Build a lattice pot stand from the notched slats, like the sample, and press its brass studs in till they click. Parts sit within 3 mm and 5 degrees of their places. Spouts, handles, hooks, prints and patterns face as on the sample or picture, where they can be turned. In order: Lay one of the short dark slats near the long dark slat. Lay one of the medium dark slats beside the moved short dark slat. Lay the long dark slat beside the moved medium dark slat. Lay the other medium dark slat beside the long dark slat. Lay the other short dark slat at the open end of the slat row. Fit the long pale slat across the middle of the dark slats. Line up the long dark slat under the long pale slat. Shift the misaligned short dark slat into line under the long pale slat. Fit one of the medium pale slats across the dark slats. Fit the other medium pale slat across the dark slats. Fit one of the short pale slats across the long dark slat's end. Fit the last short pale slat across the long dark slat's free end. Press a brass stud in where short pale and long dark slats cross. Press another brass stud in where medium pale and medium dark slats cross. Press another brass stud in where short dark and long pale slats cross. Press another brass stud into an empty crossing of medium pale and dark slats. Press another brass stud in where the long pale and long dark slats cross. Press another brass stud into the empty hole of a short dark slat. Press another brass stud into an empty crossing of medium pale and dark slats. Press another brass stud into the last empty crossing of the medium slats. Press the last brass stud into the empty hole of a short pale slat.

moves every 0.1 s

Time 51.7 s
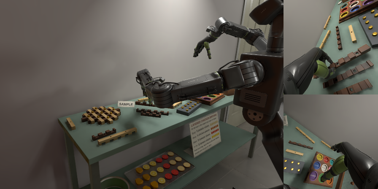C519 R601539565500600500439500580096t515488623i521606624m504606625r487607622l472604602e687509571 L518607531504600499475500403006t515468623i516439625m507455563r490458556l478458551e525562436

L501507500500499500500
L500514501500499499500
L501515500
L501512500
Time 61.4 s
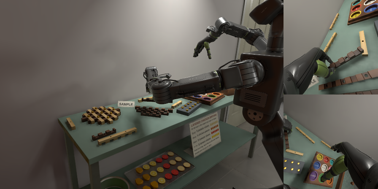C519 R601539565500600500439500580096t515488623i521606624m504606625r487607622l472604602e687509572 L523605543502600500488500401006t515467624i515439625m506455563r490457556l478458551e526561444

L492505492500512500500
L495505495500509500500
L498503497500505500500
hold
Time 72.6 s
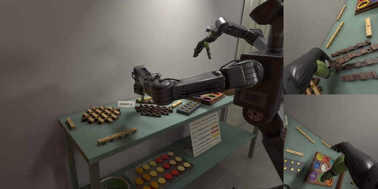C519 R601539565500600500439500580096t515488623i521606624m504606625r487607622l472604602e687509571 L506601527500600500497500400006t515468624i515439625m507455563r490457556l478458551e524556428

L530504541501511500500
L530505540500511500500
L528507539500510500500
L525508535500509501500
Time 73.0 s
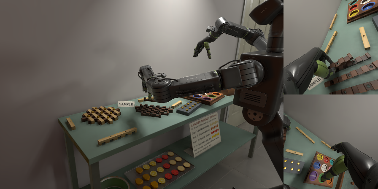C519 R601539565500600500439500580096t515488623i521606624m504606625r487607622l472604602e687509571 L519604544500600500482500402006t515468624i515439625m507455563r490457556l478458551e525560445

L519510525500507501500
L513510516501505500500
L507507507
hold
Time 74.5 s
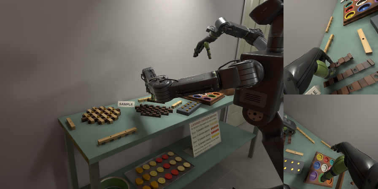C519 R602539565500600500439500580096t515488623i521606624m504606625r487607622l472604602e687509571 L523608550500600500475500403006t515468624i515439625m507455563r490457556l478458551e528563453

L502511500500499499500e501502503
L501513499
L502512499
L501508499500500500500
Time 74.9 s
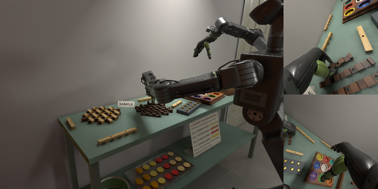C519 R601539565500600500439500580096t515488623i521606624m504606625r487607622l472604602e687509571 L523614550501600500476500403006t515468624i515439625m507455563r490457556l478458551e528564453

L501505500
L501502500
hold
hold
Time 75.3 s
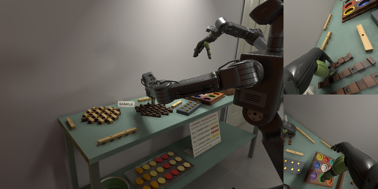C519 R602539565500600500439500580096t515488623i521606624m504606625r487607622l472604602e687509571 L523615550501600500476500403006t515468624i515439625m507455563r490457556l478458551e529565453

L501498499500501500500
Lt500494499i501505499
L501498500500501500500t500498500i500502500
Lt500501500i500499500
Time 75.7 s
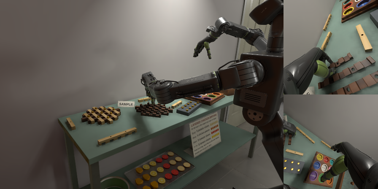C519 R602539565500600500439500580096t515488623i521606624m504606625r487607622l472604602e687509571 L523615550501600500475500403007t515468624i515438625m507455563r490457556l478458551e529565454

Lt500503500i500498500
hold
Lt500501500
L501498499t500501500i500499500m500501504r500502504l501502502
L501494499t500502500i500498500m500502507l501502503
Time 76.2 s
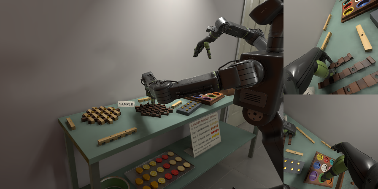C519 R602539565500600500439500580096t515488623i521606624m504606625r487607622l472604602e687509571 L523615550501600500475500403010t515471624i515436625m507455563r490457556l478458551e529565454

L501488499m499501508r500502507l501502505
L501480499r500500504l500501504
L501476500500499500500t500503500i499497500m499499504r500500504
L500480506500495500500m500500502l500500502
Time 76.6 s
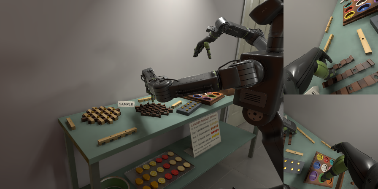C519 R602539565500600500439500580096t515488623i521606624m504606625r487607622l472604602e687509571 L523608551501600500475500403013t515473624i515433625m506457572r490459563l478461557e528562453

L499486513500490500500m500500502r500500502
L498492518500486500500m500500502r500500502l501500502
L498494520500484501500
L498496521500483501500r500501501
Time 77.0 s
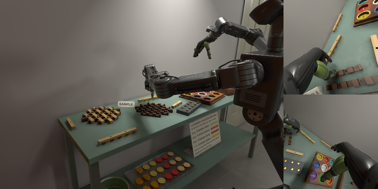C519 R602539565500600500439500580096t515488623i521606624m504606625r487607622l472604602e687509571 L522604557501600500491500400016t515475624i515431625m506457574r490459565l479461559e529560459

L497496521500483501500
L498497521500484501500
L498498521500484501500
L498498521501483500500
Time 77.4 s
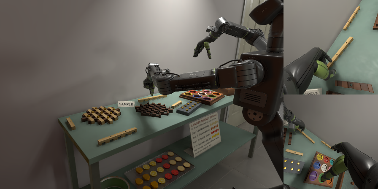C519 R602539565500600500439500580096t515488623i521606624m504606625r487607622l472604602e687509571 L521603568500600500519499402016t515475624i515431625m506457574r490460566l479461559e532558468

L497499520501483500500e511493523
L498500519500485501500
L498499517500486501500
L499501514500489501500
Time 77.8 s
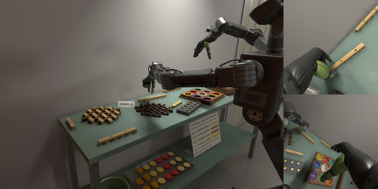C519 R602539565500600500439500580096t515488623i521606624m504606625r487607622l472604602e687509571 L520604576500600500542500409016t515475624i515431625m506457574r490460566l479461559e538555478

L499501509500492501500
L500501504500496500500
hold
hold
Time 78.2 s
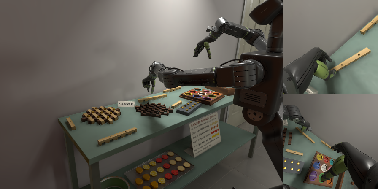C519 R602539565500600500439500580096t515488623i521606624m504606625r487607622l472604602e687509571 L519604579500600499548499412016t515475624i515431625m506457574r490460566l479461559e541555482

hold
hold
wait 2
L500500498
hold
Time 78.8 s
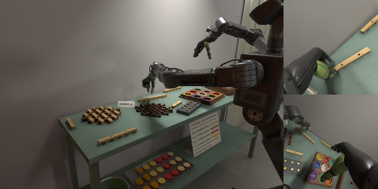C519 R602539565500600500439500580096t515488623i521606624m504606625r487607622l472604602e687509571 L519605579500600499548499412016t515475624i515431625m506457574r490460566l479461559e540555481

hold
L501498499
L501500499
L503506501
L505514502
L504518501
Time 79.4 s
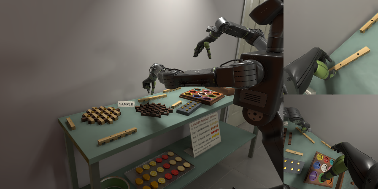C519 R602539565500600500439500580096t515488623i521606624m504606625r487607622l472604602e687509571 L520608580500600499548499412016t515475624i515431625m506457574r490460566l479461559e541557482

L502517500
L500514499
L500509499
hold
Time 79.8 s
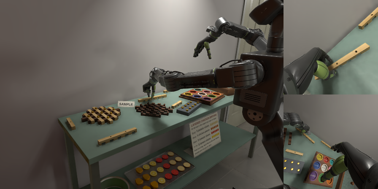C519 R602539565500600500439500580096t515488623i521606624m504606625r487607622l472604602e687509571 L520615580500600499548499412016t515475624i515431625m506457574r490460566l479461559e543560483

L501500499
Lt500495500i500506500
Lt501498500i501504500
Lt501495499i501506499m500499499r500500499l500500499
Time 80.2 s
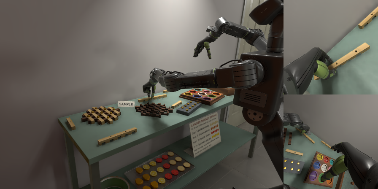C519 R602539565500600500439500580096t515488623i521606624m504606625r487607622l472604602e687509571 L520615580500600500548500412011t515472624i515434625m506457574r490460566l479461559e543560483

Lt500497500i500505500m500499500r500500501l500500501
Lt500492500r500500501l500500501
Lt500498501i500503501m500500501
Lt500501500i500502499r500500499
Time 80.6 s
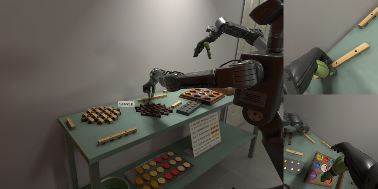C519 R602539565500600500439500580096t515488623i521606624m504606625r487607622l472604602e687509571 L520615580500600500548500412006t515468624i515438626m506456574r490460567l479461560e543560483

Lt500497498i501508497m500500499r500500498l500499498
Lt501491497i502511496m500500497r500500497l501500497
Lt501489497r500500497l501499497
L501499498t501488497m500500497r500500497l501499497
